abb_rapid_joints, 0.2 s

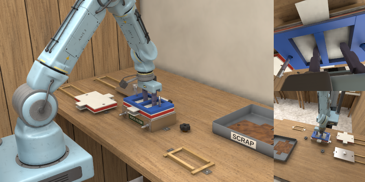R joints 4 35 16 114 -27 38 14, 519 67 83, 1 0 -100, 1 -100 0, 44. Torso joints 522. Base. Camera -273 -1059 634, 52 78 -35, 82 -57 -5
MoveAbsJ [3.8,34.7,16.1,114.2,-26.9,38.0,13.9], vmax, fine, tool0;
g_MoveTo 44.3;
Set_torso [521.9];
Set_base [0.0,0.0,0.0];

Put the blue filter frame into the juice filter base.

MoveAbsJ [3.9,34.5,16.2,114.2,-26.9,38.3,13.8], vmax, fine, tool0;
